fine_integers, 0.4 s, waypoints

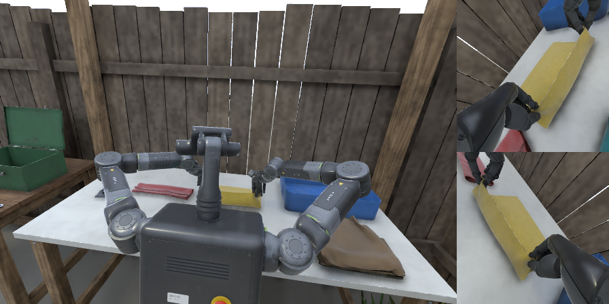R 559 -140 73, -3 0 -100, 88 47 -3, 0, tips 16 50 123, 23 57 128, 2 49 124, -13 47 122, -27 49 109. L 564 132 73, -2 0 -100, -88 47 1, 0, tips 17 -40 124, 24 -52 126, 2 -46 125, -13 -47 121, -28 -49 109. Base. Camera -367 -99 641, 93 11 -35, 13 -99 4
55909,-14037,7300,-16112,-26667,219,0,1637,5030,12258,2348,5729,12758,232,4892,12447,-1263,4675,12194,-2734,4911,10927,56393,13225,7337,16084,-26807,-127,0,1712,-3962,12427,2396,-5150,12610,242,-4614,12542,-1276,-4719,12150,-2792,-4942,10927,0,0,0

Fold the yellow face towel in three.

58772,-14070,6094,-15544,-25633,1291,0,1999,7959,10492,1900,2980,11513,453,4059,12000,-1265,4717,12196,-2798,5023,10919,59599,13196,6161,15448,-25801,-1174,0,1837,-6803,11045,1940,-3341,11730,460,-3889,12131,-1272,-4762,12145,-2783,-4939,10927,-6,-14,1
